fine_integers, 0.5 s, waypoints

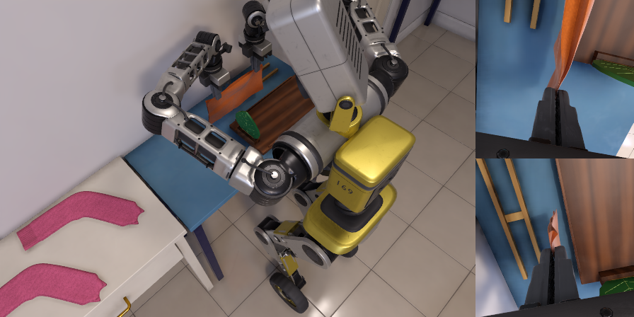R 459 -139 949, 0 0 -100, -100 2 0, 3. L 463 39 950, 0 0 -100, -100 1 0, 2. Base. Camera -206 489 1796, 43 -32 -84, -69 -72 -8
45910,-13945,94897,-21993,22348,14,273,46267,3912,94977,22036,-22360,-33,224,0,0,0

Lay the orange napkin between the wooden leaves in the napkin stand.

45092,-24738,93855,-22021,22388,5,491,45416,-6904,93993,22066,-22395,39,57,-3,1,2
